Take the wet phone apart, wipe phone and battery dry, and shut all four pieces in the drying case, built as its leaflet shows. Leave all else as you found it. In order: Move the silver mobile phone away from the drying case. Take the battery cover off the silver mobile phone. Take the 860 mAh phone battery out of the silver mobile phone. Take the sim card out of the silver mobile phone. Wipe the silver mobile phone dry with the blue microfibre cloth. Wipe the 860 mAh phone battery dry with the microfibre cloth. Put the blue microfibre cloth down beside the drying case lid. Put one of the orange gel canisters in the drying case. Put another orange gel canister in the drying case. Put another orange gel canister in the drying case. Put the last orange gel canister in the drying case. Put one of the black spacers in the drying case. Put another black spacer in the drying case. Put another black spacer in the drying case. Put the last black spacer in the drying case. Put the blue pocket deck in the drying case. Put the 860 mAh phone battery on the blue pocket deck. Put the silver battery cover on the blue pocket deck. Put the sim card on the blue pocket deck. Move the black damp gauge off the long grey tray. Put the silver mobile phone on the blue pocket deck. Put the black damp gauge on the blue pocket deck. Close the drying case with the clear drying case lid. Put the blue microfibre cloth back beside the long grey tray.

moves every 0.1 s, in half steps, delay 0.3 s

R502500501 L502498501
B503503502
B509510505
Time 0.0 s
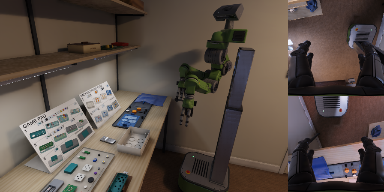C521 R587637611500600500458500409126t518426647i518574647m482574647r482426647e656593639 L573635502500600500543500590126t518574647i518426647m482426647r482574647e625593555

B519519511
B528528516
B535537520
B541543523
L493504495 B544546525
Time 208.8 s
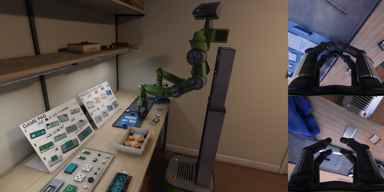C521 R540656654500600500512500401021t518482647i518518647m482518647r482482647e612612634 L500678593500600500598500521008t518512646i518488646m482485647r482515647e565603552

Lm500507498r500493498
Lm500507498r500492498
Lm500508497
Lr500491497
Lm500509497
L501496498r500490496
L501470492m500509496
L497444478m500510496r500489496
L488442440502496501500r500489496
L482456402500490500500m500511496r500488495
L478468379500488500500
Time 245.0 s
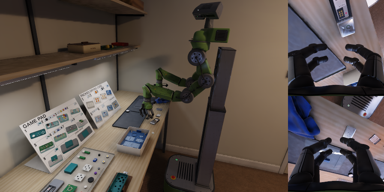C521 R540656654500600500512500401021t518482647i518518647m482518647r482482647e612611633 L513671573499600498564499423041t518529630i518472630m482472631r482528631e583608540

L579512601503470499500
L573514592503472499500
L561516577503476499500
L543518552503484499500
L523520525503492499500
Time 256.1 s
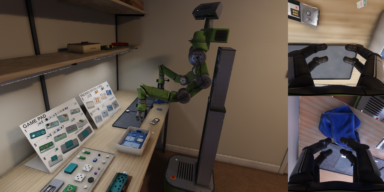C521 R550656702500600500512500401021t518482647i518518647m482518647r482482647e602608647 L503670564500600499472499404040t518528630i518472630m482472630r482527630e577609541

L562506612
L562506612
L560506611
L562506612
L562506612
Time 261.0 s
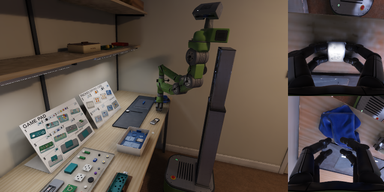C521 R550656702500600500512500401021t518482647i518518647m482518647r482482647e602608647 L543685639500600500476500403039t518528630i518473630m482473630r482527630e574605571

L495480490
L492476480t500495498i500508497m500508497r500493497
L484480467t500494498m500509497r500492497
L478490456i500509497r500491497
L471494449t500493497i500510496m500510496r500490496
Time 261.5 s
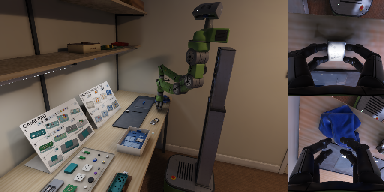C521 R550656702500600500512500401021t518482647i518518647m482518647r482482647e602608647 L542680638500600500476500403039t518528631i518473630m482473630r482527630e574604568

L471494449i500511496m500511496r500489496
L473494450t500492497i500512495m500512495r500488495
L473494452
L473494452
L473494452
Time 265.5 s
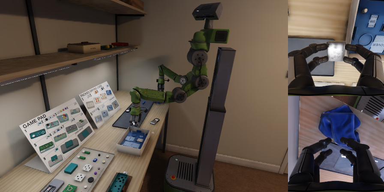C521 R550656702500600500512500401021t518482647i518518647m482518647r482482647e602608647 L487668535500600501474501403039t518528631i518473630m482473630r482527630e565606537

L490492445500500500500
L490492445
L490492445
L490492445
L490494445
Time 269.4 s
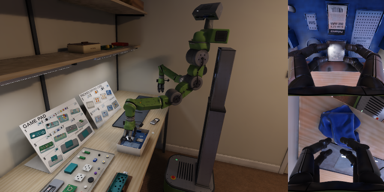C521 R550656702500600500512500401021t518482647i518518647m482518647r482482647e602608647 L480678502499600500472500404039t518528631i518473630m482473631r482527630e554606526

Lt500505500i500496501m500496500
Li500496501
Lt500501500i500496501m500497500
Lm500499500
L503486499
L502460501m500501500
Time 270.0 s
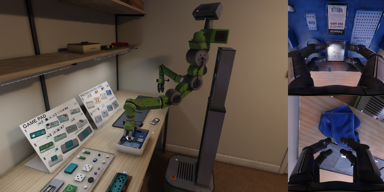C521 R550656702500600500512500401021t518482647i518518647m482518647r482482647e602608647 L480678502499600500472500404049t518534631i518469630m482468630r482531630e554606526

L502434501i500499500
L502422501i500501500
L503430499
L501446498t500499500
L502468501
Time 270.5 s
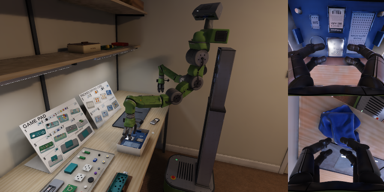C521 R550656702500600500512500401021t518482647i518518647m482518647r482482647e602608647 L480668502499600500472500404051t518533631i518466631m482468630r482531630e555604526

hold
hold
hold
L503498499
B500503502
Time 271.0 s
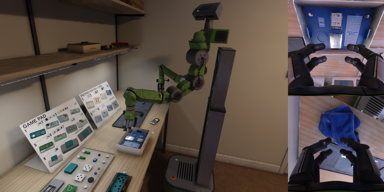C521 R550656702500600500512500401021t518482647i518518647m482518647r482482647e602608647 L480659502499600500472500404049t518532631i518467631m482468630r482531630e554601526

B500513508
B501526517
B501539525
B500548531
B500554535
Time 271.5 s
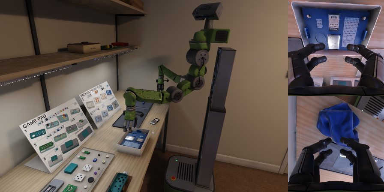C521 R546657697500600500515500401021t518482647i518518647m482518647r482482647e599608642 L481658496499600499475499403049t518532631i518467631m482468630r482531630e554601520

B500556536
B500554534
B500546529
B500536523
B500523516
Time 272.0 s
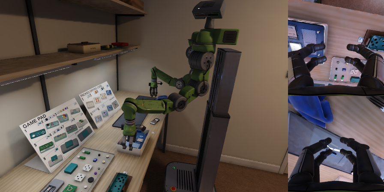C521 R524656658500600501527501404021t518482647i518518647m482518647r482482647e584608612 L484659450499600500487500401049t518532631i518467631m482468630r482531630e554601486

B500510507
hold
hold
hold
hold
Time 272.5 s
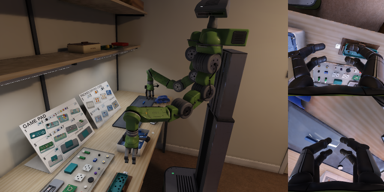C521 R517656643500600501531501405021t518482647i518518647m482518647r482482647e579608601 L488659434499600500491500400049t518532631i518467631m482468630r482531630e556601472

hold
hold
hold
hold
hold
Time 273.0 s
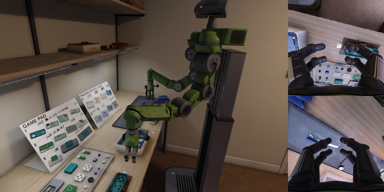C521 R517656644500600501531501405021t518482647i518518647m482518647r482482647e580608600 L488659434499600500492500400049t518532631i518467631m482468630r482531630e555601472

hold
Lt500502502i500499502m500498502r500503502
Lt500510510i500490510m500489510r500511510
Lt500521515i500475515m500474516r500526516
Lt500535513i500469513m500469514r500531514
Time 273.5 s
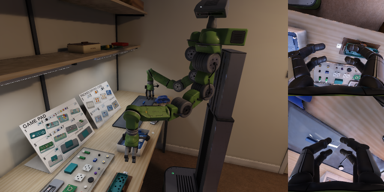C521 R517656644500600500531500405021t518482647i518518647m482518647r482482647e580608600 L488659435499600500491500400049t518532631i518467631m482468631r482532631e555601472

Li500474507m500474507r500526507
Lt500518501i500482501m500482501r500518501
Lt500508499
hold
hold
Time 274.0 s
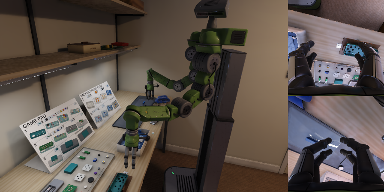C521 R517656644500600500531500405021t518482647i518518647m482518647r482482647e580608600 L488659435499600500491500400123t518569647i518430647m482430647r482569647e555601472

Lt500501500
L502494511499494502500t500490500i500506500m500506500r500494500
L506486532501482504500t500487500i500512500m500511500r500489500
L508486560500466511500i500512500m500511500r500489500
L509494593499450515500t500493500i500511500m500510500r500489500
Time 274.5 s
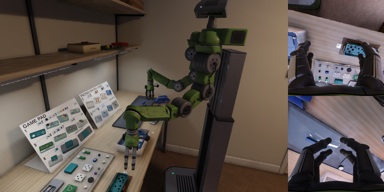C521 R517656644500600500531500405021t518482647i518518647m482518647r482482647e580608600 L488658435499600500493500400126t518572647i518428647m482427647r482572647e556601473

L512502613496438516500t500494500i500511500m500511500r500489500
L512506619496436518500t500495500i500511500m500511500r500489500
L514508620494436517500t500495500i500511500m500510500r500489500
L521508620492436516500t500494500i500511500m500511500r500489500
L528506618493438514500t500493500i500511500m500511500r500489500
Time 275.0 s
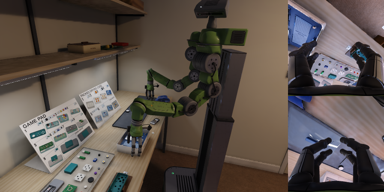C521 R517656644500600500531500405021t518482647i518518647m482518647r482482647e580608600 L490657459487599494538499407094t518556647i518447647m482445647r482554647e571604485

L539508616491440514500t500492500i500512500m500511500r500489500
L547506612490444511500t500492500i500512500m500511500r500489500
L554506611490446509500t500491500i500512500m500512500r500488500
L559508608491448507500t500491500i500512500m500512500r500488500
L561508607490450505500t500490500i500512500m500513500r500487500
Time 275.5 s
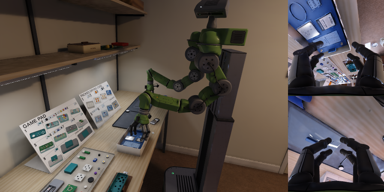C521 R517656644500600500531500405021t518482647i518518647m482518647r482482647e579608600 L498659489483595475581499441067t518546647i518463647m482461647r482538647e584604490

L561506607489450502500t500488500i500513500m500513500r500487500
L559506606489450500500t500488500i500512500m500513500r500487500
L556510599489452500500t500488500i500506500m500506500r500494500
L553518589490454498500t500487499i500504499m500506499r500495499
L539530567492466497500t500498500i500504499m500504499r500496499e463490550
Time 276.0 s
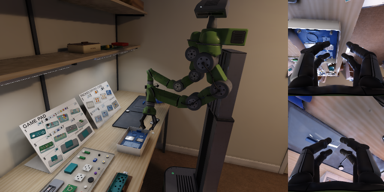C521 R517656644500600500531500405021t518482647i518518647m482518647r482482647e579608600 L513661517493591459599500483033t518529647i518481647m482479647r482520647e579599496

Re499502502 L522542538498482499500t500496498i500510496m500511496r500489496e478510530
Re499498502 L512542515t500496500i500501500m500501500r500499500e491518514
L506532502t500496500i500498501
L503518499503500499500t500497501
Lt500499499i500502499m500502499r500498499
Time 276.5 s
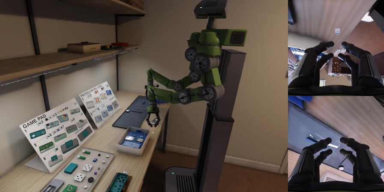C521 R517657644500600500531500405021t518482647i518518647m482518647r482482647e580608600 L522669532503588452600501508013t518519646i518490645m482489645r482510645e571598506

Lt500494498i500510496m500510496r500490496
L501500498t500499500i500499500m500499500r500501500
hold
hold
hold
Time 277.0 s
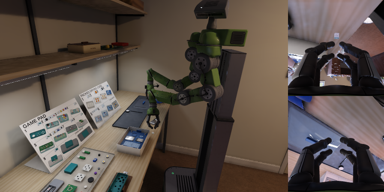C521 R517656644500600500531500405021t518482647i518518647m482518647r482482647e580608600 L522672532504588453600500508006t518513645i518492644m482491644r482508644e571599507

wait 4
L501500496
hold
hold
hold
L505516493
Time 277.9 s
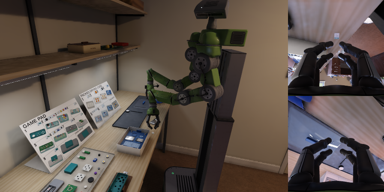C521 R517656644500600500531500405021t518482647i518518647m482518647r482482647e579608600 L522672532504588453600500508014t518515646i518485646m482485646r482514646e571599506

L506532489
L506534489
L502524494
L501516496
L501508498
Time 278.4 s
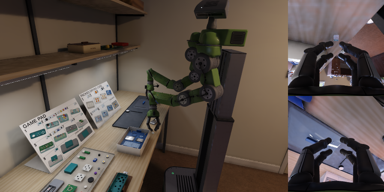C521 R517656644500600500531500405021t518482647i518518647m482518647r482482647e579608600 L523677531504588453600500508014t518515646i518485646m482485646r482514646e571601506

L503504499
hold
Li500499501
hold
Lt500498501i500501501m500502501r500498501
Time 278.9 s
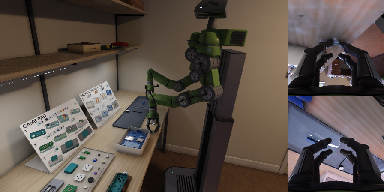C521 R517656644500600500531500405021t518482647i518518647m482518647r482482647e579608600 L522679530503588453600500508014t518515646i518485646m482485646r482514646e571602506

Lt500496500i500504500m500504500r500496500
hold
Lt500494500i500505500m500505500r500495500
Li500505500m500505500r500495500
Lt500496500m500505500
Lt500495500i500505500m500505500r500495500
Li500505500m500504500
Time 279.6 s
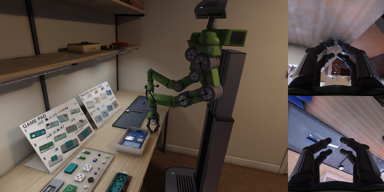C521 R517656644500600500531500405021t518482647i518518647m482518647r482482647e579608600 L522679531503589454600500508004t518509647i518489647m482490647r482509647e571602506

Li500505500
Lt501497498i500505498m500505497r500495497
Lt501494496i500509495m500510495r500490495
Lt500490495i500514493m500514493r500486493
hold
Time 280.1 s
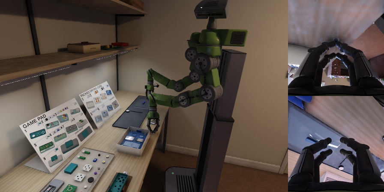C521 R517656644500600500531500405021t518482647i518518647m482518647r482482647e579608600 L522679531503589454600500508000t518506647i518492647m482493647r482507647e571602506

hold
L504500495
L502492494
L498466493
L492440493500502500500t500494497i500510496m500509496r500491496
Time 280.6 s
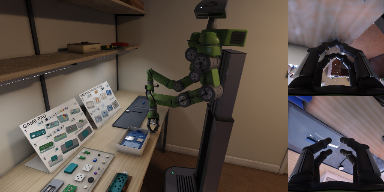C521 R517656644500600500531500405021t518482647i518518647m482518647r482482647e579608600 L522679531503589454600500508000t518506647i518491647m482494646r482506646e571602506

L486436484498516499500i500509496m500508496r500492496
L481446481498534499500i500510496m500509496r500491496
L481464481498552499500t500493496i500511495m500510495r500490495
L485476482500564500500t500492496i500513494m500512494r500488494
L484482479500568500500t501491496i500514494m500513494r500487494
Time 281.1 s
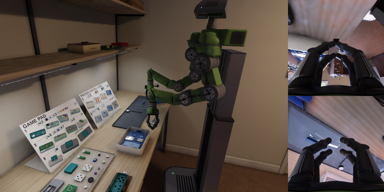C521 R517656644500600500531500405021t518482647i518518647m482518647r482482647e579608600 L519667528498588453600500496000t518506647i518491647m482494646r482506646e574598503

L481482476499570502500t501492496i500513494m500512494r500488494
L476482472499570502500t500491496i500514494m500513494r500487494
L474482472500570500500
L472482471498572499500
L472482471497572501500
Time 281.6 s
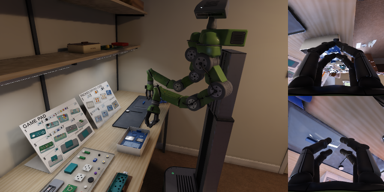C521 R517656644500600500531500405021t518482647i518518647m482518647r482482647e579608601 L513661523472589463579500439000t519506647i518491647m482494646r482506646e585602491

L472482471499572502500
L474482472499572502500
L477484475499570502500
L480490478499570502500
L481494481499570502500
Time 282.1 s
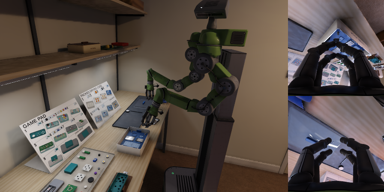C521 R517656644500600500531500405021t518482647i518518647m482518647r482482647e579608601 L505657516455589488527500404000t518506647i518491647m482494646r482506646e598604483

L483502481499564502500
L481520482499542502500
L481538482
L488538487t500492496i500512494m500511495r500489495
L496526494t500491496i500513494m500512494r500488494
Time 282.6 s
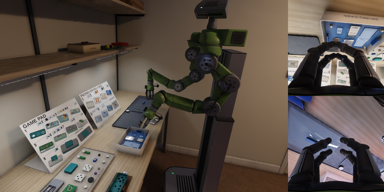C521 R517656644500600500531500405021t518482647i518518647m482518647r482482647e579608601 L499657512455588513473500404000t518506647i518491647m482494646r482506646e603605486

L503512499t500492496i500512494m500511495r500489495
Lt500495498i500508497m500507497r500493497
Lt500496498i500506497m500506498r500495498
hold
hold
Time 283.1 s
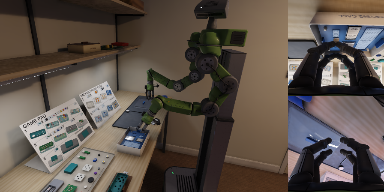C521 R517656644500600500531500405021t518482647i518518647m482518647r482482647e579608600 L498663510455588513471500404000t518506647i518491647m482494646r482506646e602606487

Lm500506497
hold
hold
L501520498
L501538498
L501538498
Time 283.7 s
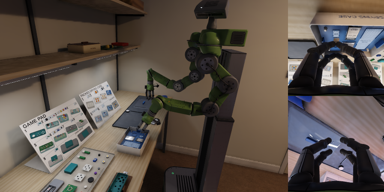C521 R517656644500600500531500405021t518482647i518518647m482518647r482482647e579608600 L498663511455588513471500404000t518507647i518491647m482494646r482506647e602606487

L501524498t500495498i500508497m500507497r500493497
L501514498i500506497m500506497r500494497
L502508501
hold
Li500507497m500507497r500493497
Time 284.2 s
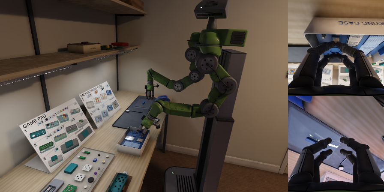C521 R517656644500600500531500405021t518482647i518518647m482518647r482482647e579608600 L497671510455588513471500404000t518507647i518491647m482494646r482506647e601608487

Li500506498m500506498r500494498
hold
Lt501496498
Lt501499499i500504498m500503498r500497498
Lt500504499i500499499m500497499r500503499
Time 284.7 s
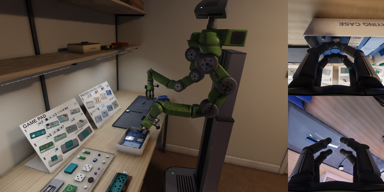C521 R517656644500600500531500405021t518482647i518518647m482518647r482482647e579608600 L497671511455588513471500404000t518506647i518491647m482494647r482506647e601608487

Lt500507500i500495500m500493500r500507500
L501498498t500507500i500494500m500493500r500507500
Li500495501
hold
hold
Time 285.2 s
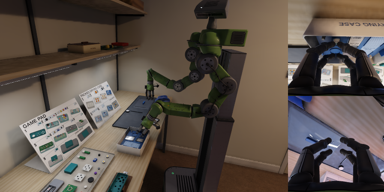C521 R517656644500600500531500405021t518482647i518518647m482518647r482482647e579608600 L497671510455588513471500404009t518513646i518488646m482489646r482511646e601608487

hold
L503476499
L503454499
L503454499
L503470499
L500484500
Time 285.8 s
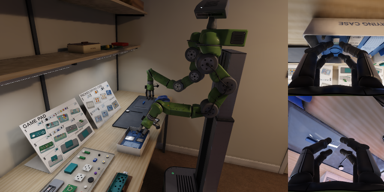C521 R517656644500600500531500405021t518482647i518518647m482518647r482482647e579608600 L497668510455588513471500404013t519514646i518486647m482486646r482514646e601607487

hold
hold
L503498499
hold
hold
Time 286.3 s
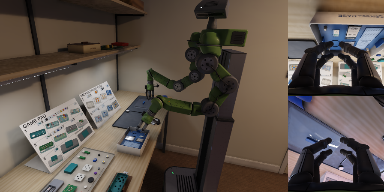C521 R517656644500600500531500405021t518482647i518518647m482518647r482482647e579608600 L497663510455588513471500404013t519514646i518486647m482486646r482514646e601606487

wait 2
L501520498t500503500i500497500m500496500r500504500
L501538498500502500500
L503544499i500497500
L502534501500500500500
L503524499
